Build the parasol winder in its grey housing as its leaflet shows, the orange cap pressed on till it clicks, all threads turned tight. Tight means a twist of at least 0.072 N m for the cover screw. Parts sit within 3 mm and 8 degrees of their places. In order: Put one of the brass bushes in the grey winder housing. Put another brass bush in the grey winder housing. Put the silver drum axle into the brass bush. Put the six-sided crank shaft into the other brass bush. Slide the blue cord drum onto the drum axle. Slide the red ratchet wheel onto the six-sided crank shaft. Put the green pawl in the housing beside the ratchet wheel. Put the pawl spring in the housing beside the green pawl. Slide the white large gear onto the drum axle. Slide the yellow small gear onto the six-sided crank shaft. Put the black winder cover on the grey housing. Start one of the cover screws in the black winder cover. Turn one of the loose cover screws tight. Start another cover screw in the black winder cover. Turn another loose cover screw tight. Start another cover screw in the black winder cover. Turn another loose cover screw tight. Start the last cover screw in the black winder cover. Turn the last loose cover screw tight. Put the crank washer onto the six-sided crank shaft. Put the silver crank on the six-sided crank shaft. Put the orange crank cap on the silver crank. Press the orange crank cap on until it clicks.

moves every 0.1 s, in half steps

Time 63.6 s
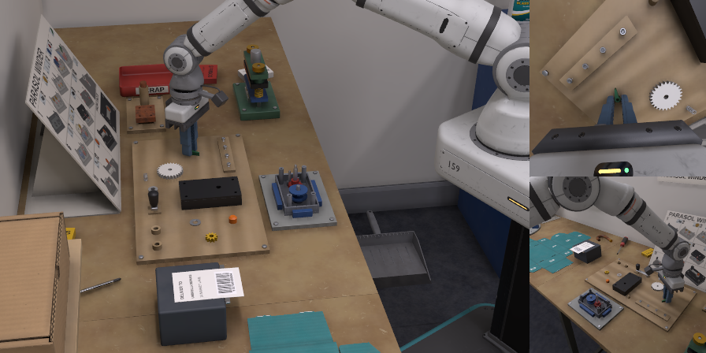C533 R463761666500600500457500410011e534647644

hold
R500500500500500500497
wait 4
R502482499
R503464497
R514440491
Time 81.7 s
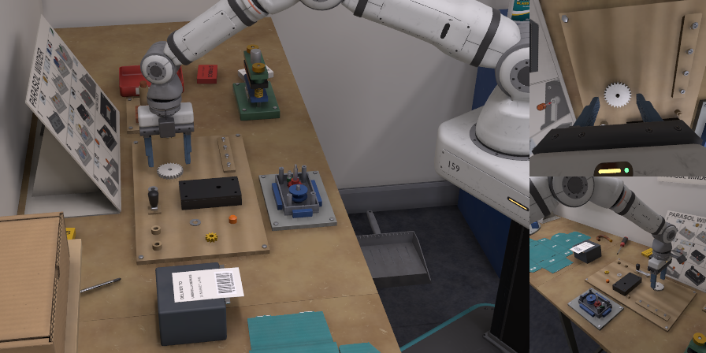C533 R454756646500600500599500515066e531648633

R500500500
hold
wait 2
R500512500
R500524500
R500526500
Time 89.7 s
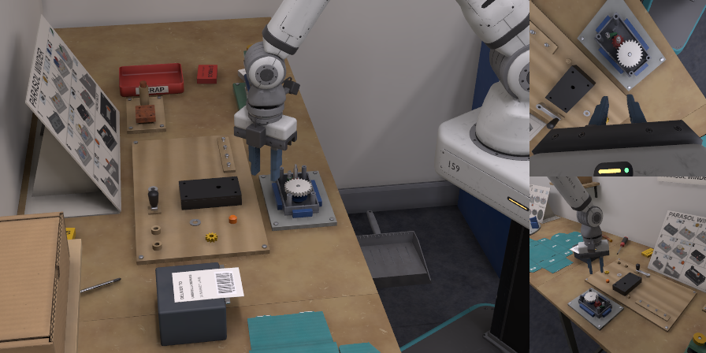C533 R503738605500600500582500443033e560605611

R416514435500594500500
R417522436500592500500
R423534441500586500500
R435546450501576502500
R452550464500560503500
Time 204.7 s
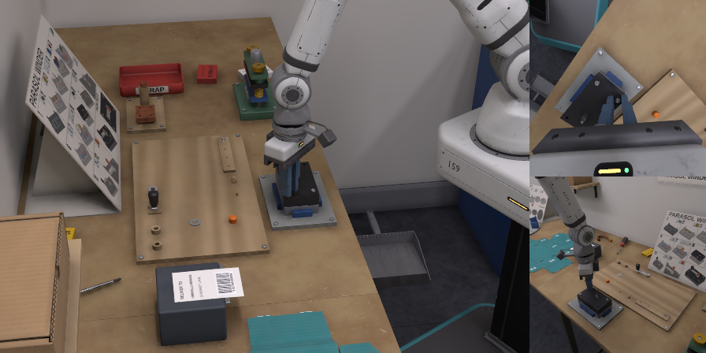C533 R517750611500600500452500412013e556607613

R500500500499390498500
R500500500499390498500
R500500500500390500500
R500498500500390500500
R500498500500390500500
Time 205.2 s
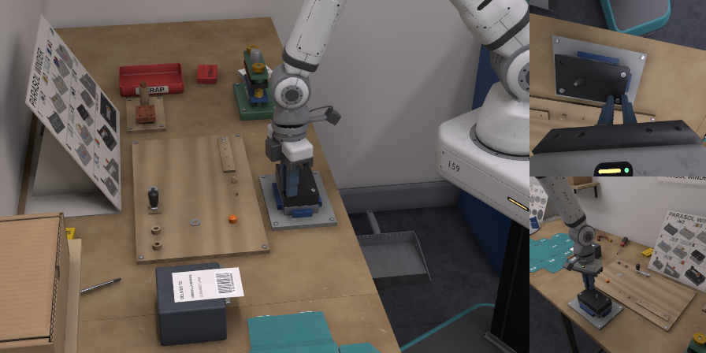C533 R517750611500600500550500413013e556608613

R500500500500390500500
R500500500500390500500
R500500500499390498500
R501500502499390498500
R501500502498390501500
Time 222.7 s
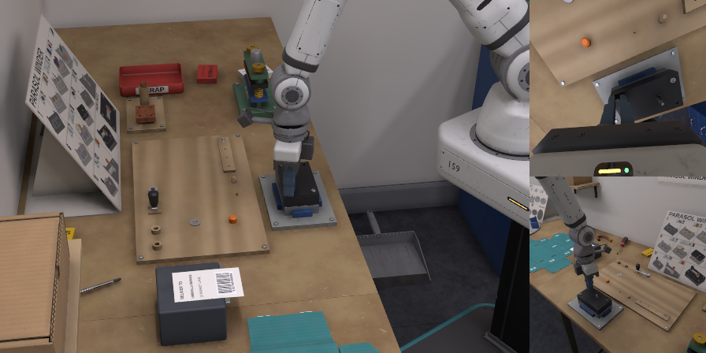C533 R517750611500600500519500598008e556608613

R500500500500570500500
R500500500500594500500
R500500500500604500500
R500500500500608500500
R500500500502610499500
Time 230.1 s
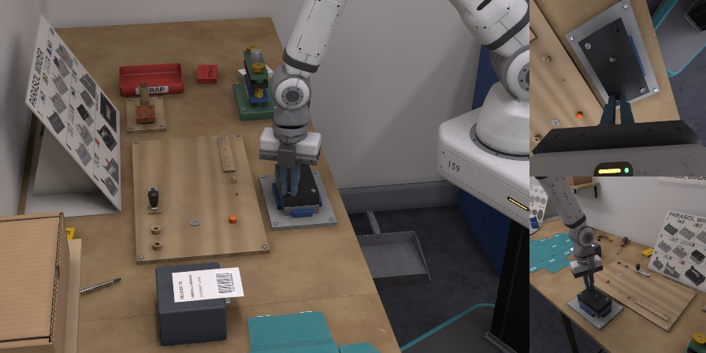C533 R517751611500600500595500469008e556608613

R500500500500608500500
R500502500500608500500
R500502500502608499500
R500500500502608499500
R500500500500610500500
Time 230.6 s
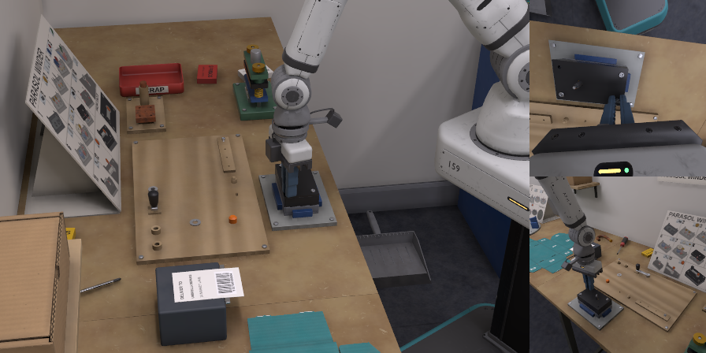C533 R517751611500600500525500403008e556608613

R500502500500610500500
R500500500502608499500
R500500500502608499500
R500502500500608500500
R500502500500608500500
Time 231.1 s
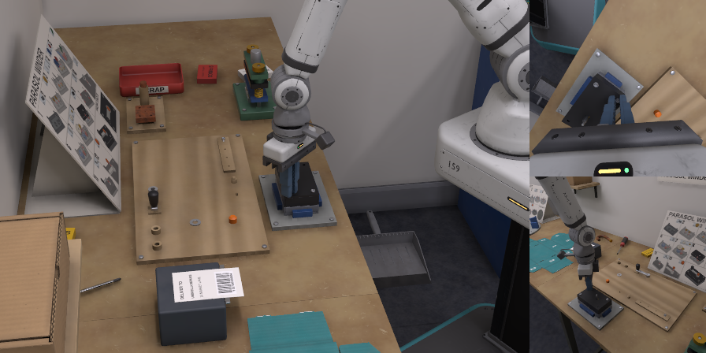C533 R517751610500600500431500427008e556608613

R501502502500610500500
R501502502502610499500
R501502502502608499500
R501502502500608500500
R500502500500610500500
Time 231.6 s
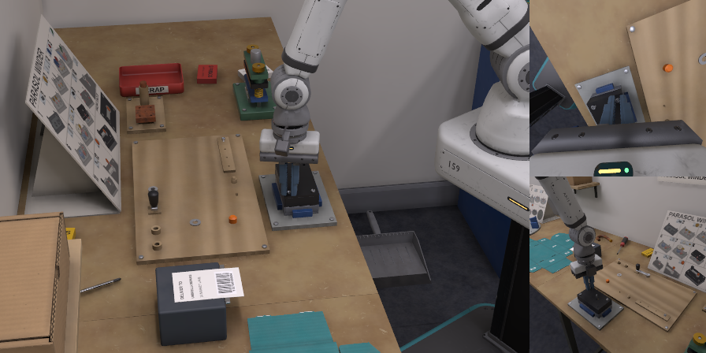C533 R517751611500600500402500519008e556608613

R500502500502610499500
R500502500502608499500
R500502500501604502500
R501502502501588502500
R501502502500566500510
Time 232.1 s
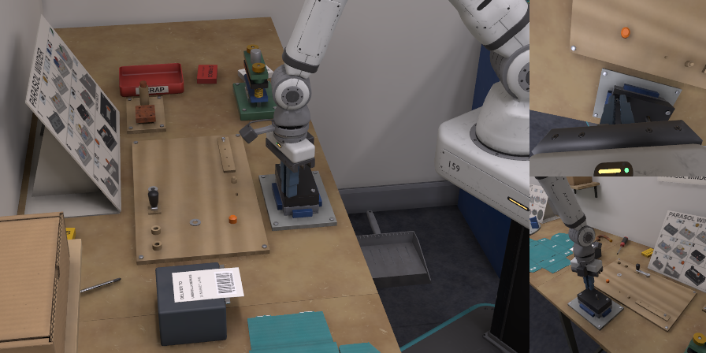C533 R517751611500600500458500591008e556608613

R500502500500538500506
hold
hold
hold
hold
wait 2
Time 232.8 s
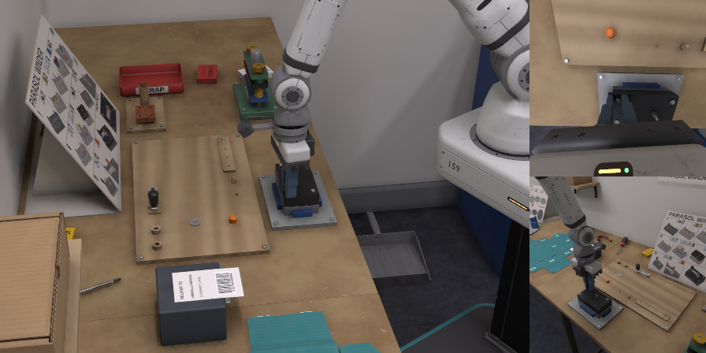C533 R517751611499600500474500597014e556608613

R500492500500488500500
R501484502500472500503
R503482500499444498500
R503484500499418498500
R502486499500404500500
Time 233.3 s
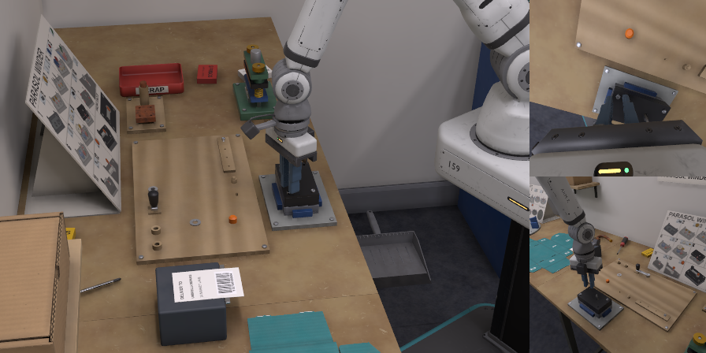C533 R517747611500600500439500579017e558606613

R504486499500398500500
R506488501500396500500
R507490502500398500500
R507490502499398498500
R508490501499396498500
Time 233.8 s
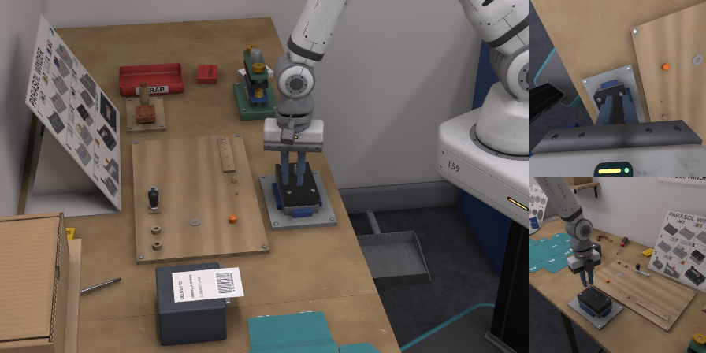C533 R518744611500600500400500497017e561603613

R508492501500396500500
R508494501500398500500
R508496501499398498500
R510496502499396498500
R510496502498396501500
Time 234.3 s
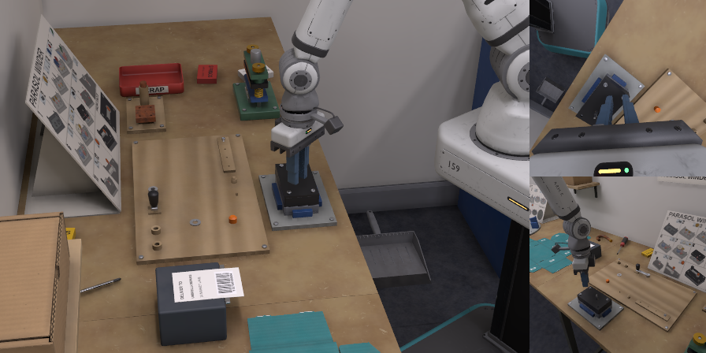C533 R521743611500600500446500416017e563602613

R510496502498398501500
R510498502500398500500
R511500501500396500500
R511500501499396498500
R511500501499398498500
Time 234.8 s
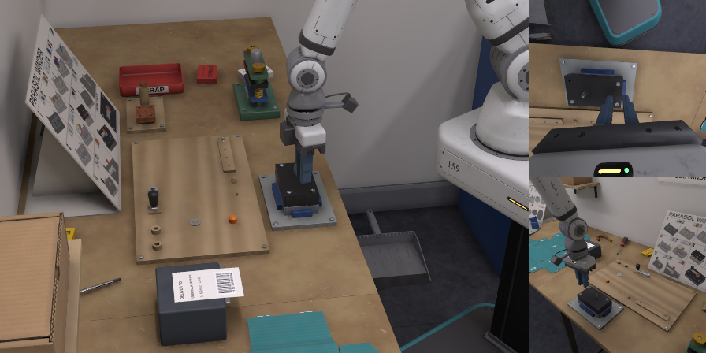C533 R524742612500600500538500408017e565600614

R510500502500398500500
R510502502500396500500
R508504501500396500500
R511506501500398500500
R511506501500398500500
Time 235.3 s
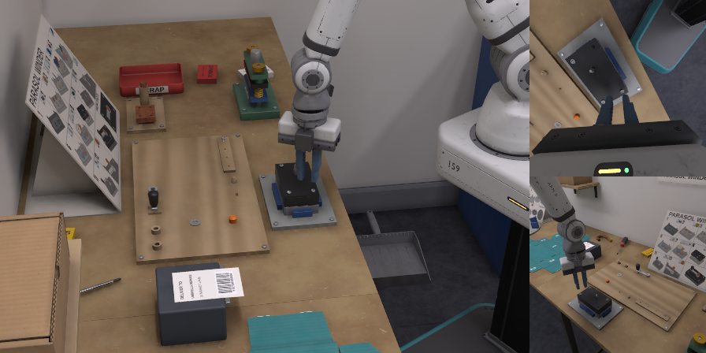C533 R526743612500600500598500478017e565600614

R508506501500398500500
R507508502498396501500
R507510502497398500500
R506512501499406498500
R504512499500414500500
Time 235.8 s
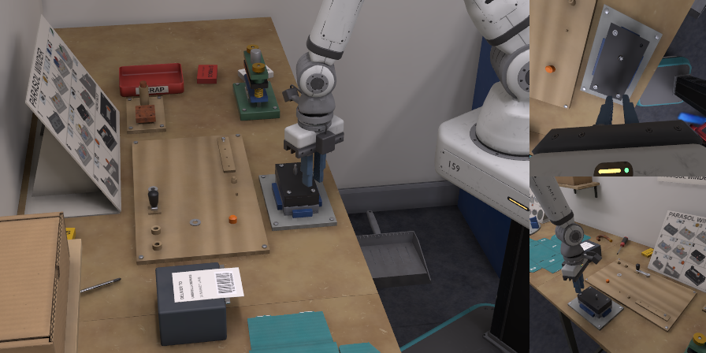C533 R528746612500600500576500565017e564601614

R503510500500430500500
R503508500500448500500
R501506502500466500500
R500504500500478500500
R500504500500488500500
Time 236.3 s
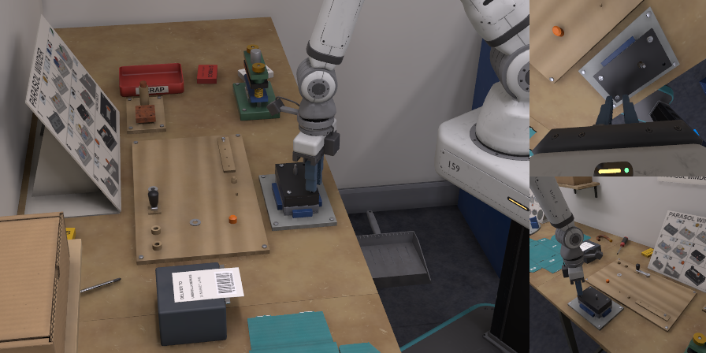C533 R529748612500600500540500592017e562603614

R500504500
R500504500
hold
hold
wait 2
R500504500
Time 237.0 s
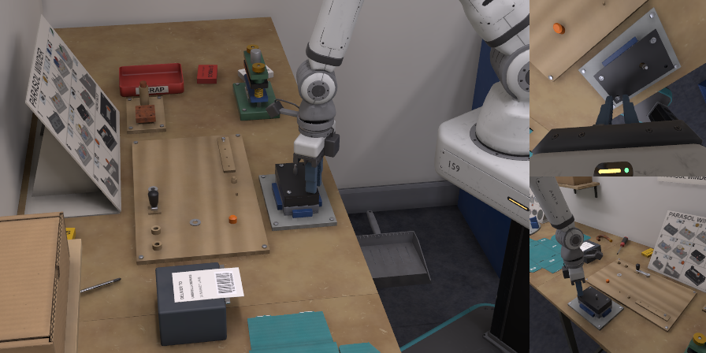C533 R529748612500600500538500592017e561603614

R498508501
R498510501
R500510500
R500506500
hold
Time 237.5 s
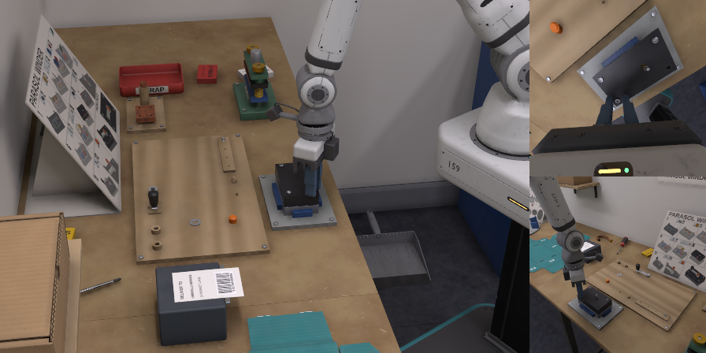C533 R528751612500600500538500592017e560605614

R500502500500500500483
hold
hold
hold
hold
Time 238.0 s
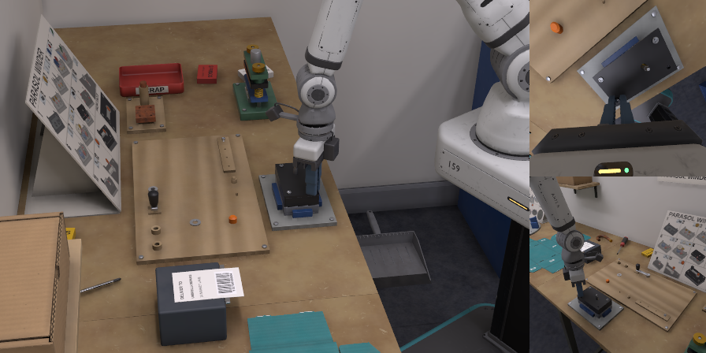C533 R528751612500600500538500592008e560605614

hold
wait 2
R500502500500534500500
R500502500500568500500
R500502500500590500500
R500502500502602499500
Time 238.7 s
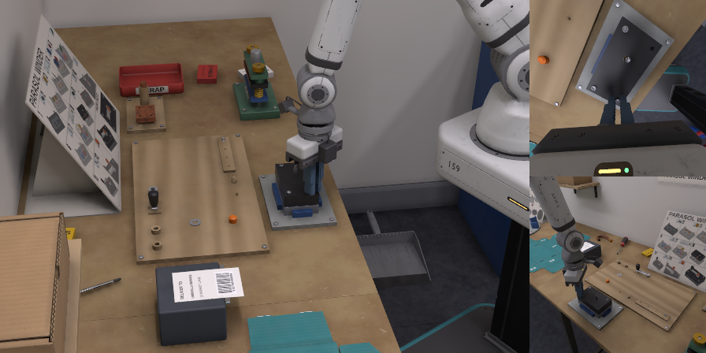C533 R528751612500600500578500562008e560605614

R500502500502606499500
R500502500500606500500
R500502500500606500500
R500502500502608499500
R500502500502608499500
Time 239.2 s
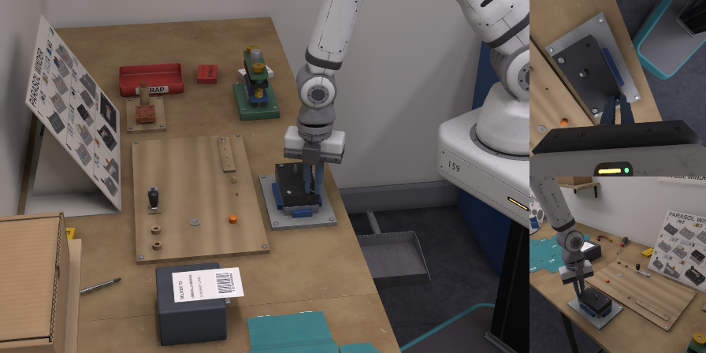C533 R528751612500600500595500469008e560605614

R500502500500606500500
R500502500500606500500
R501502502500606500500
R501502502502606499500
R500502500502606499500
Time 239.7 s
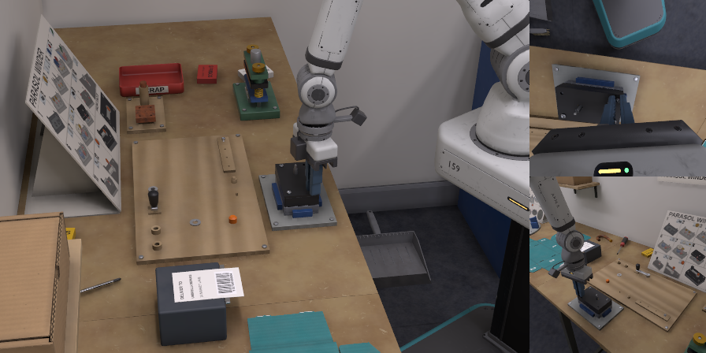C533 R529751612500600500527500404008e560605614

R500502500500606500500
R500502500500606500500
R500502500500608500500
R500502500502608499500
R500502500502606499500
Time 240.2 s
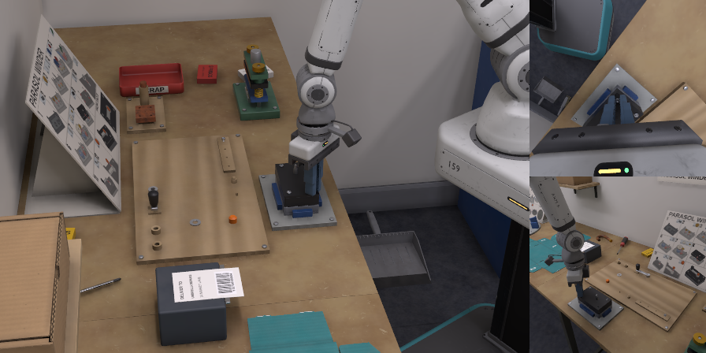C533 R528751612500600500434500425008e560605614

R500502500500606500500
R500502500501606502500
R500502500500606500500
R500502500500606500500
R500502500502608499500
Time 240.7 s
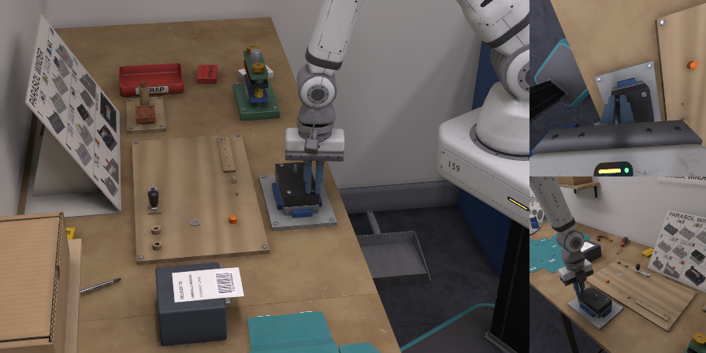C533 R528751612500600500401500513008e560605614

R500502500502608499500
R500502500500606500500
R501502502501606502500
R501502502502604499500
R500502500502586499500
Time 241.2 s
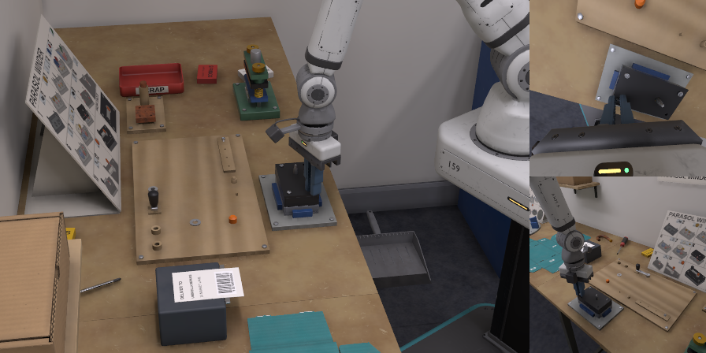C533 R528751612500600500454500589008e560605614

R500502500500564500510
R500502500500536500506
R500502500500514500500
hold
hold
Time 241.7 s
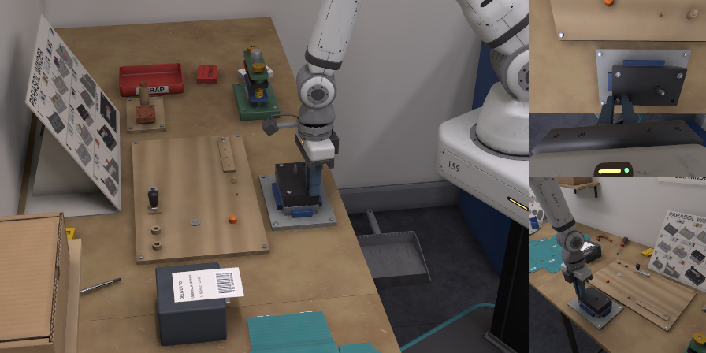C533 R528751612500600500476500597014e560605614

hold
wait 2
R500486503500488500507
R495470507500474500500
R485462520500448500500
R474464537500424500500
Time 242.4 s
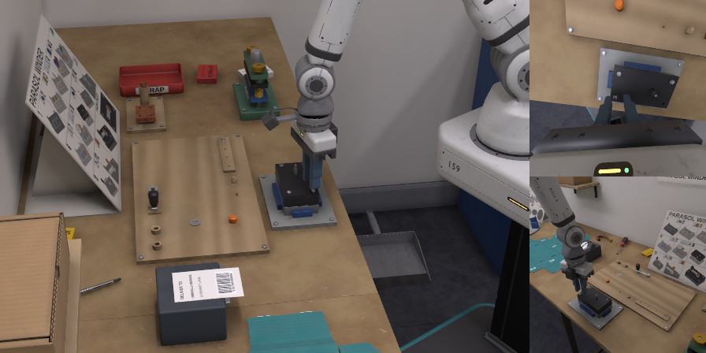C533 R527746614500600500456500590021e563602615

R466472546500410500500
R465482549499406498500
R464488548499404498500
R466494546500402500500
R469496544500402500500
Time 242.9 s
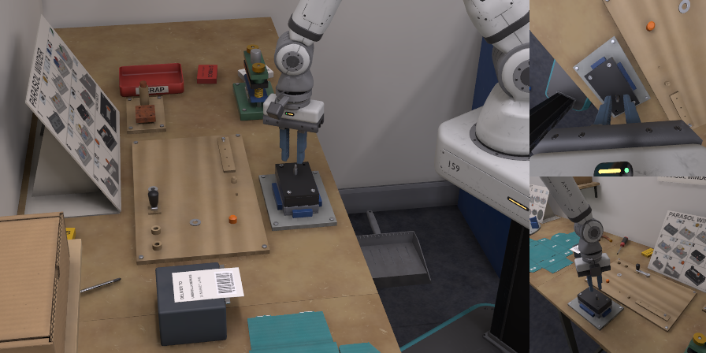C533 R518741627500600500403500524021e564602622

R469498544500402500500
R470498543498402501500
R470498540498402501500
R470498540500402500500
R470500540500402500500
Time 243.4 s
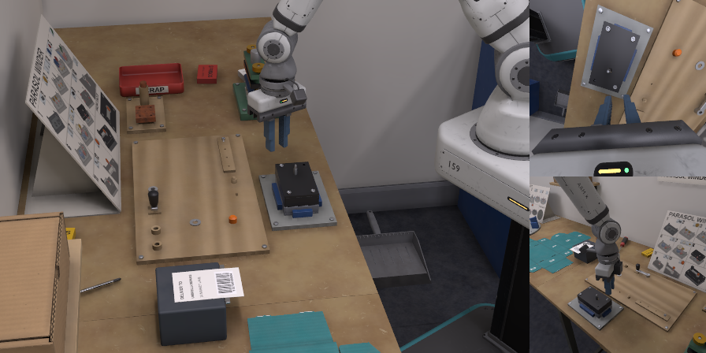C533 R509740638500600500421500438021e561605629

R473502540500402500500
R472502538500402500500
R472500538500402500500
R472502538500402500500
R472502538500404500500
